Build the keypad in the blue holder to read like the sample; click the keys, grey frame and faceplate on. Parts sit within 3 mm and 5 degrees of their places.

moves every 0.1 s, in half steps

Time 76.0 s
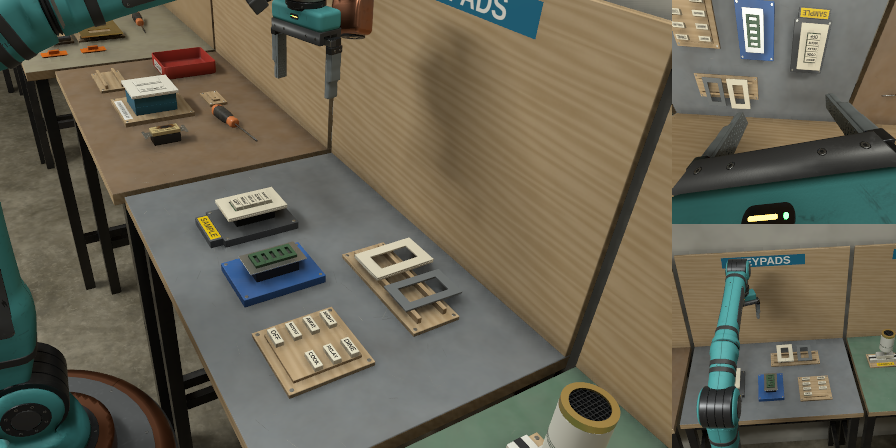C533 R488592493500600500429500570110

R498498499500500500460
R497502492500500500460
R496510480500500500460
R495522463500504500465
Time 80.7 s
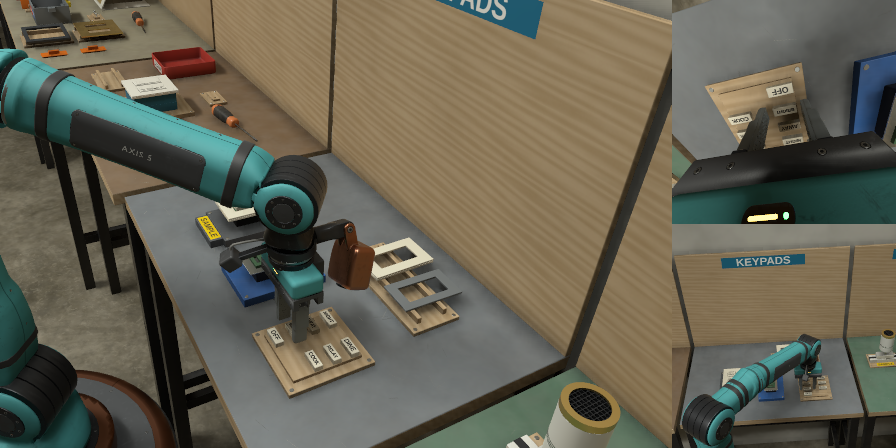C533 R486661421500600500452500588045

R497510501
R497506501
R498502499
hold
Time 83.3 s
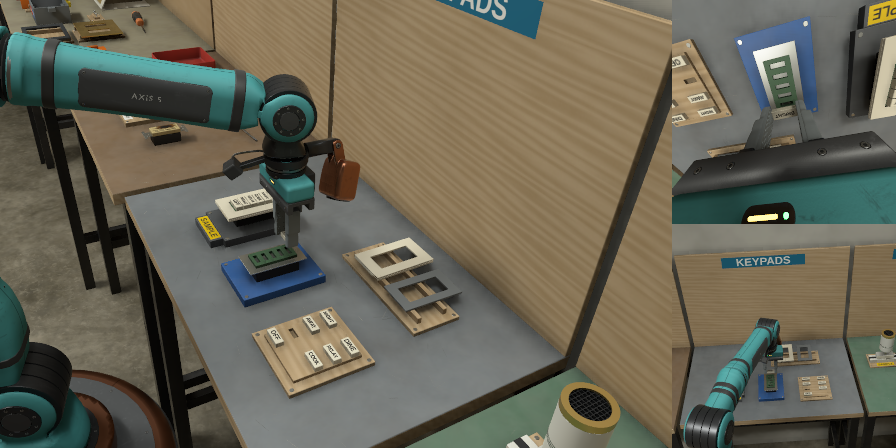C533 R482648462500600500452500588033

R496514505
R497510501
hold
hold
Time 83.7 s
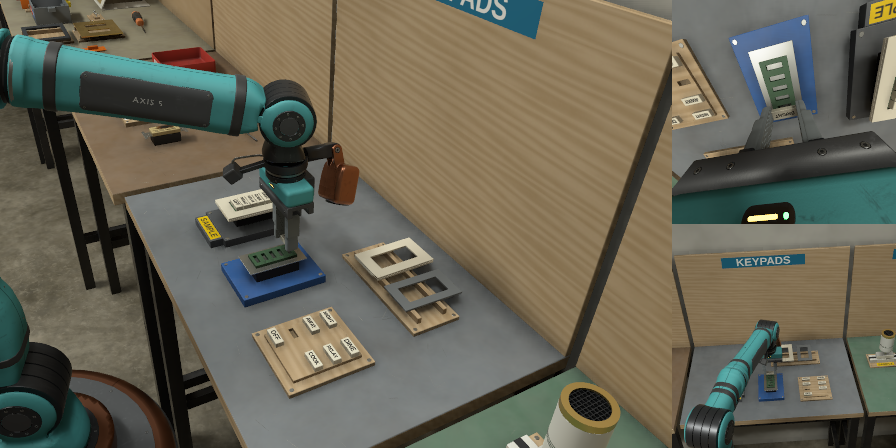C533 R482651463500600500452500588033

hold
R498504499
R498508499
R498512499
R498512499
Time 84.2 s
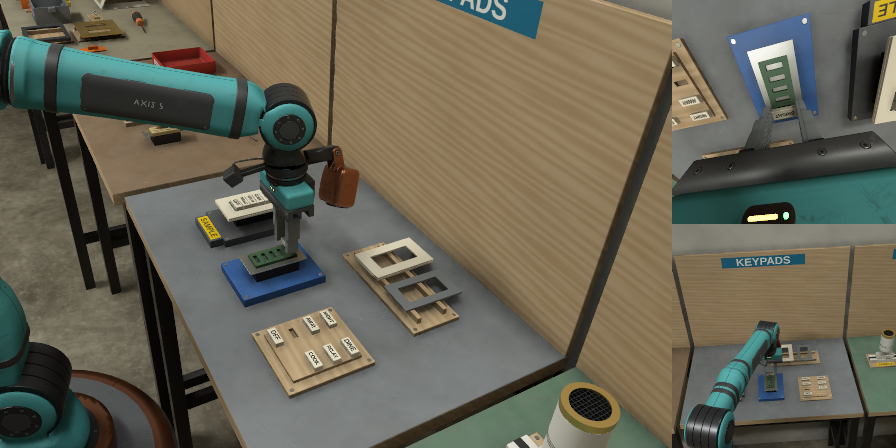C533 R482652463500600500452500588033

R498512499
R498514499
R498516499
R498518499
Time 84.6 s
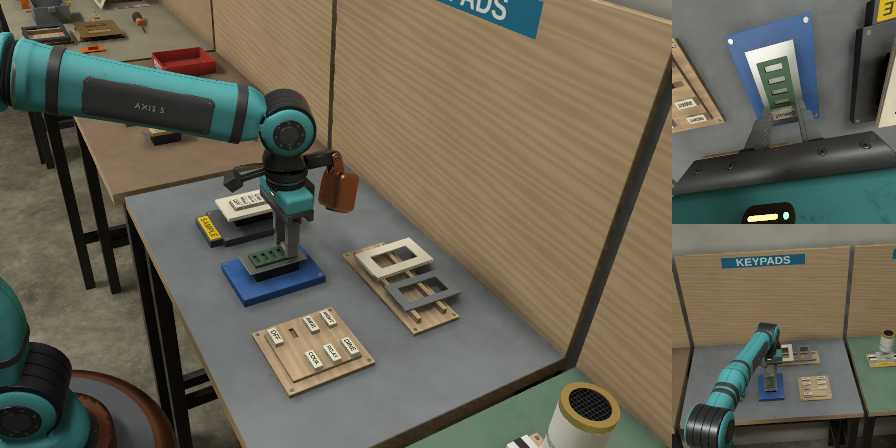C533 R482654463500600500452500588033

R498518499
R498520499
R498514499500500500500
R498508499
R498500499
R498496499
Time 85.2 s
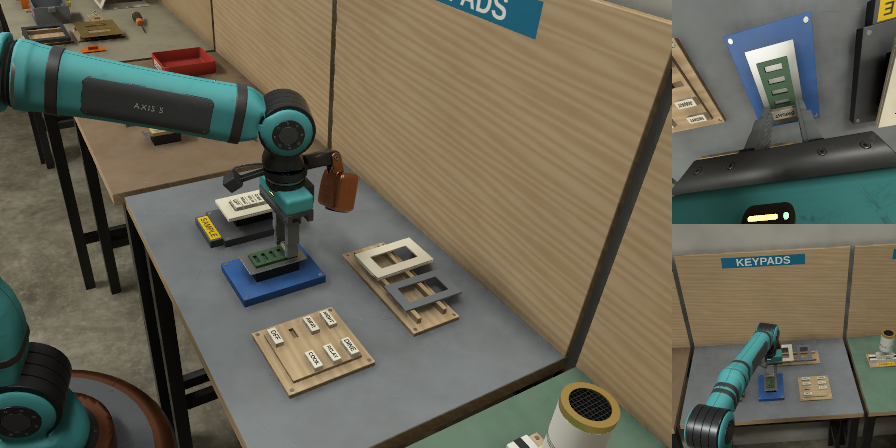C533 R482654463500600500452500588033

R498494499
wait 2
R498496499
R498498499498500499512
hold
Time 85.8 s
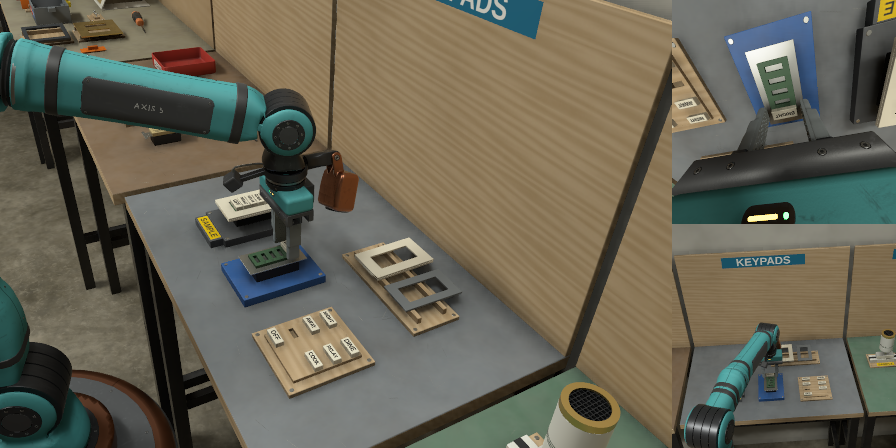C533 R482654463500600500452500588045

hold
hold
R498496499
R499486497
R501474489
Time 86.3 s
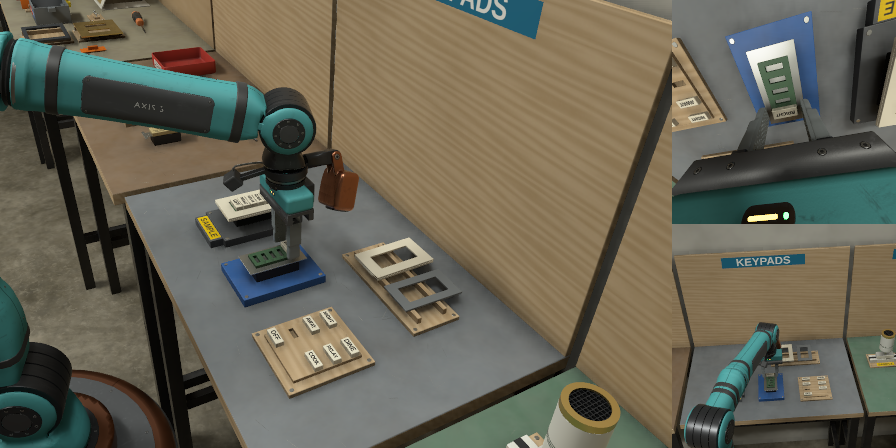C533 R482653463500600499452501588045

R504472462
R511476433
R518488398
R525496379
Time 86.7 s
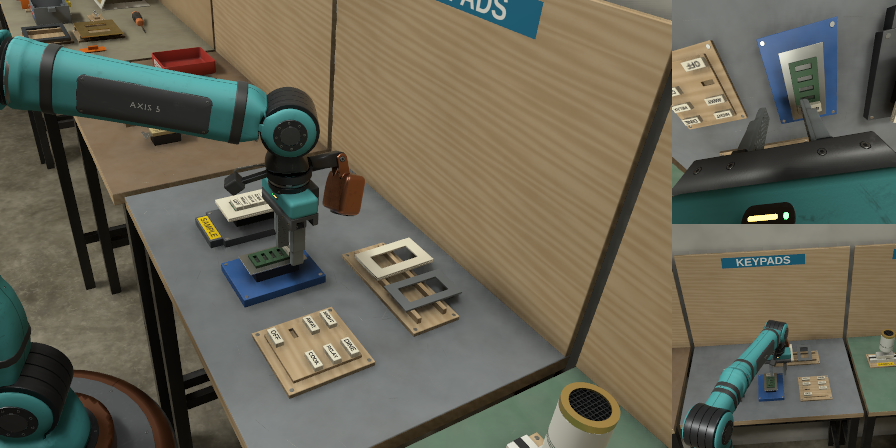C533 R484650452500600500452500588045

R526502367
R528504363500502500500
R527504360
R527506360
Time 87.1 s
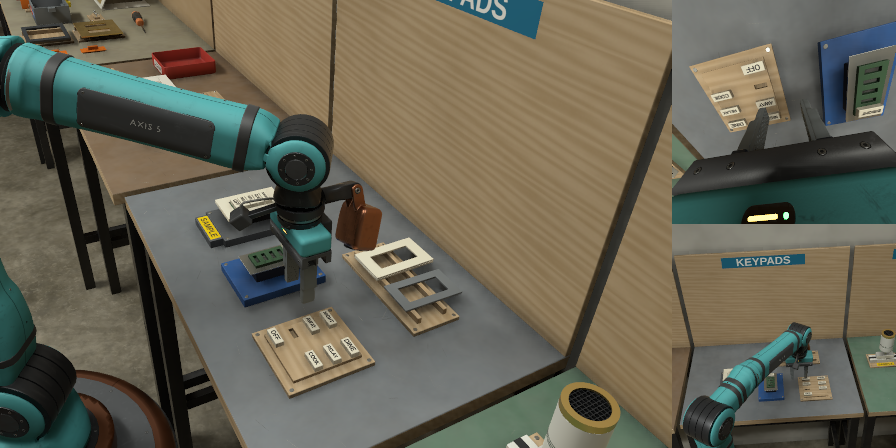C533 R489651429500600501453499588045

R525506368
R523510383
R518514403
R513518424
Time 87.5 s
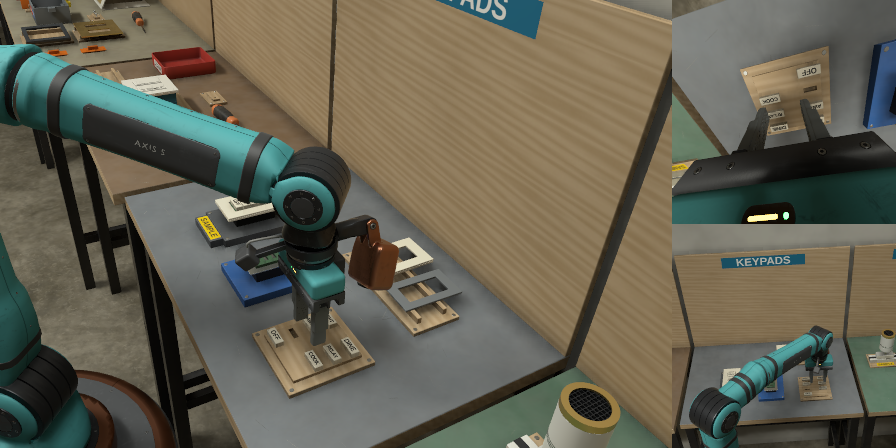C533 R493653411500600501453499588045

R506520452
R502520477
R499516493
R498512499
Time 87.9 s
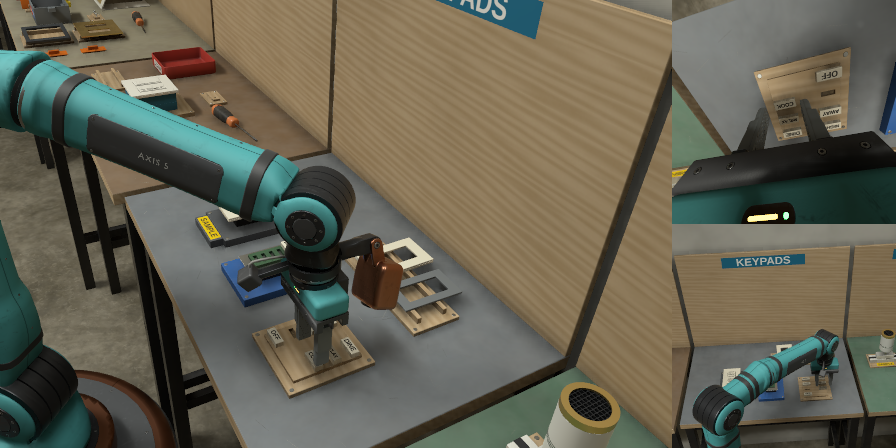C533 R494656406500600500453500588045

hold
hold
hold
hold
R497508501
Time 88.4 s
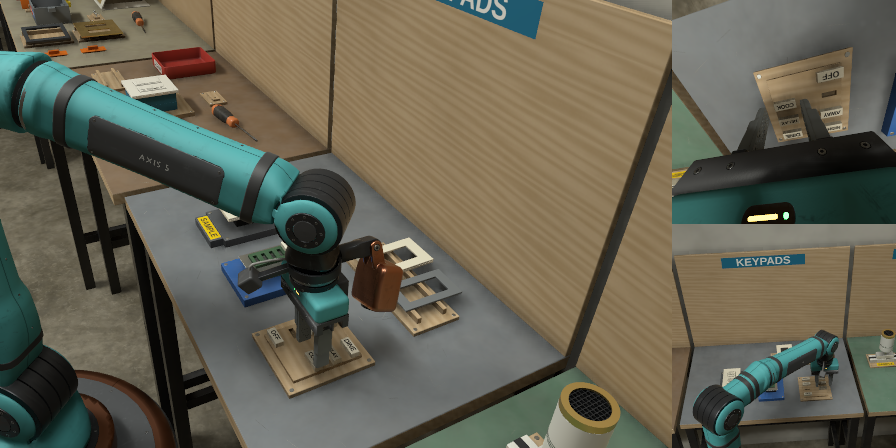C533 R494657406500600500453500588045

R496518500
R496526500
R496524500
R497518501
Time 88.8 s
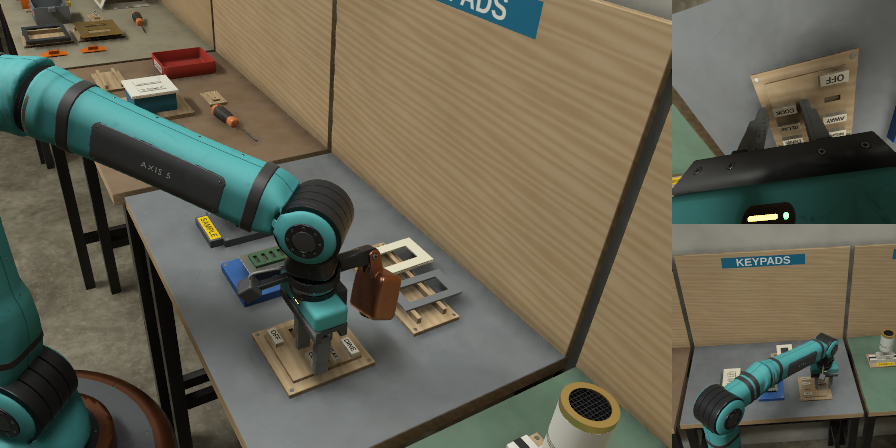C533 R494661406500600500453500588045

R498512499
hold
hold
R497498501
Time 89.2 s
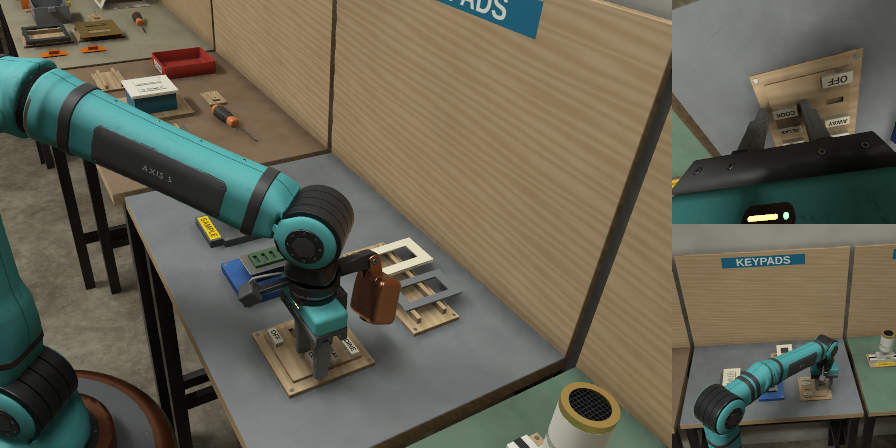C533 R494663406500600500453500588045

R497498501501498498478
hold
hold
R498496499500500500500
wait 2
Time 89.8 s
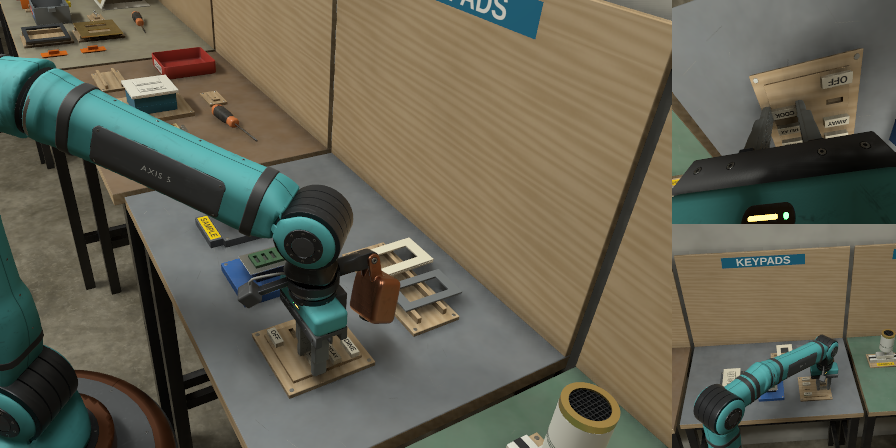C533 R494663406500600500452500588033

R497498501
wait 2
R498484499
R497468501
R496444505
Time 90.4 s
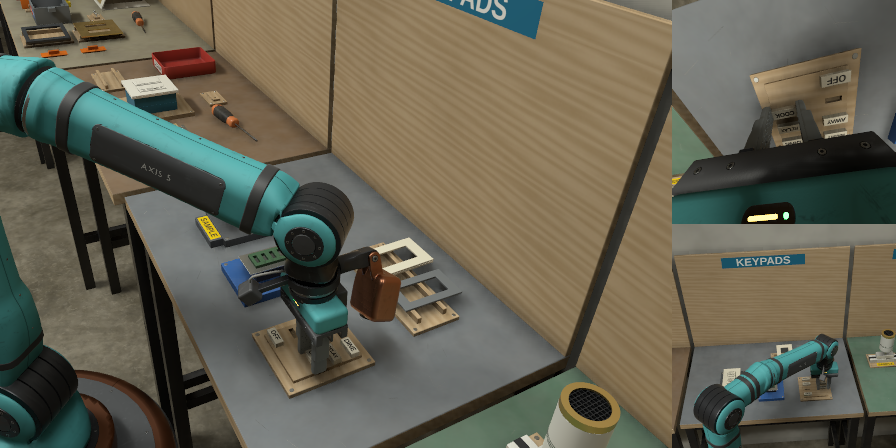C533 R494661406500600500452500588033

R493426515
R484422543
R477430575
R470452605
